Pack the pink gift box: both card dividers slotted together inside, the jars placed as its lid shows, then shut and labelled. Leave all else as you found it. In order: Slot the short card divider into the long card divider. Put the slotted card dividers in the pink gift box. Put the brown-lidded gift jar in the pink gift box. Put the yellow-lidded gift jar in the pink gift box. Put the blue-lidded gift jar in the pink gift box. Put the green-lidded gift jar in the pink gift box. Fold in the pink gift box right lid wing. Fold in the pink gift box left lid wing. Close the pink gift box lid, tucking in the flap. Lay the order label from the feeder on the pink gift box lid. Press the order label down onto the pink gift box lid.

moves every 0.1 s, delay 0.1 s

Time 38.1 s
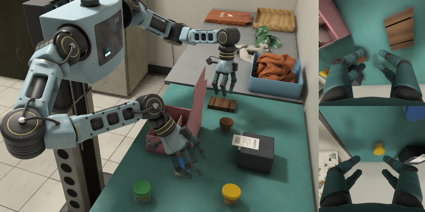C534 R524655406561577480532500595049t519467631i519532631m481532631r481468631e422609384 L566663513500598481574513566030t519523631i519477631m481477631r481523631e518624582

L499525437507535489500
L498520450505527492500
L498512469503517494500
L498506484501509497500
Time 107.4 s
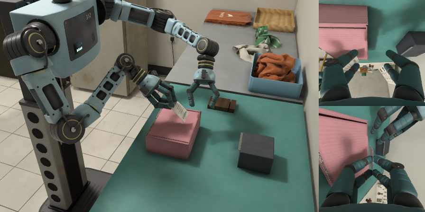C534 R509653483577559474556419482000t518497631i519508631m481507630r481495630e424650441 L539659491489578439596493474060t518538631i519462631m481462631r481538631e500609587

hold
hold
hold
R498507500
R498515500 L498500499
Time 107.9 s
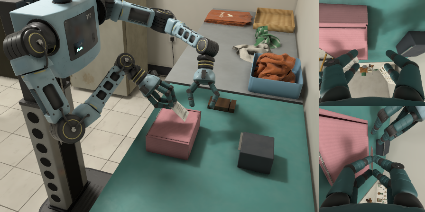C534 R509653484577559474556419482000t518497631i519508631m481507630r481495630e424650441 L539659491489578439596493474060t518538631i519462631m481462631r481538631e500609587

R497521501 L493502492501501500500
R496522501 L487505483502502501500e504498486
R495521501500500501500 L482507475503502502500
R494519500501500502500 L480509470503502502500
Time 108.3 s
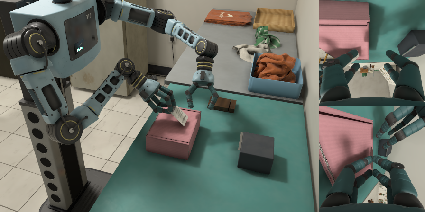C534 R508659484577559474556419482000t518497631i519508631m481507630r481495630e421650441 L537660488488579440596494473060t518538631i519462631m481462631r481538631e501609586

R494517501 L480510469503503502500
R494515501501500503500 L480510471503503502500
R493514502501500503500 L484513478
R493513502501500503500 L488515486
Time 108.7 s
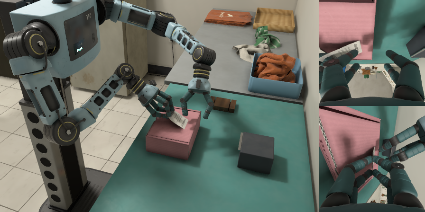C534 R507665484575561475558421481000t518497631i519508631m481507630r481495630e419651441 L531663479484580443595498470060t518538631i519462631m481462631r481538631e502610578

R495509502t500506497i500485492m500488494r500508496 L492516493
L495515497
L497511499
hold
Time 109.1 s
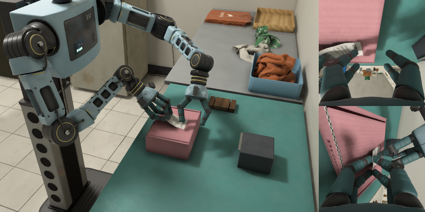C534 R505668485574563475560422480000t518496631i519508631m481507630r481495630e418652441 L528668476483581443595498470060t518538631i519462631m481462631r481538631e501612574

hold
hold
Rt500507497r500507497 Li500500501
hold
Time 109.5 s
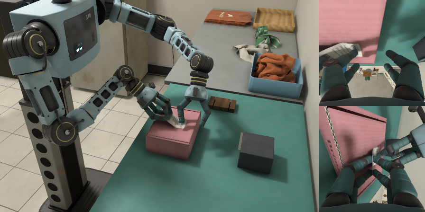C534 R505668485574563475560422480000t518496631i519508631m481507630r481495630e418652441 L528669476483581443595499470060t518538631i519462630m481462631r481538631e501613574

hold
R500500500
Li500500501
hold
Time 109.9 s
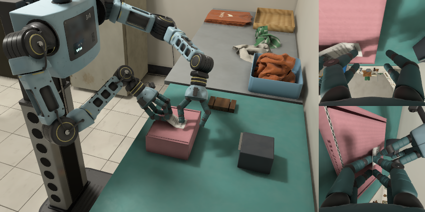C534 R505668485574563475560422480000t518496631i519508631m481507630r481495630e418652441 L528669476483581444595499470060t518538631i519462631m481462631r481538631e501613574

hold
R500498500500500498500t500504499i500493497m500494498r500503499
R500497500499500495500t500501500i500501500m500501500r500501500 L499502500
R501496500498500493500t500498500i500502500m500502500r500498500
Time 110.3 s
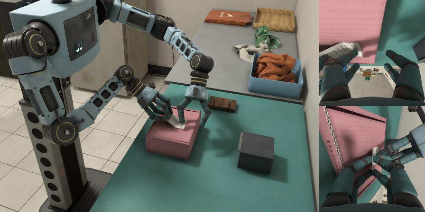C534 R505667485574562475559422480000t518496631i519508631m481507631r481495630e418652441 L528669476483581444595499470060t518538631i519462631m481462631r481538631e501613574

R501496500497500492500t500496500i500504500m500504500r500496500
R501496500497500492500t500487500i500510500m500511500r500488500e501498495
R501495500497500492500t500474499i500522500m500522500r500473500
R501495499498500492500t500464497i500525500m500525500r500463498
